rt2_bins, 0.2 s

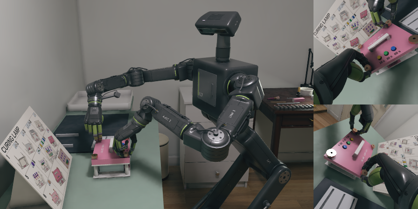R 581 -110 107, 0 -1 -100, 30 95 -1, 17, tips 15 31 124, 23 62 124, 6 63 124, -10 40 63, -21 39 56. L 511 84 106, 0 1 -100, -96 29 0, 17, tips 16 -30 124, 23 -63 125, 6 -62 124, -10 -41 63, -21 -40 57. Base. Camera 782 1142 661, -34 -89 -31, -93 36 -2

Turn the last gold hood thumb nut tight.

0 128 128 129 129 128 66 250 128 128 128 128 128 128 128 128 128 128 128 127 128 128 128 128 129 128 128 129 64 249 128 126 128 128 129 127 128 128 128 128 128 127 128 128 128 128 128 128
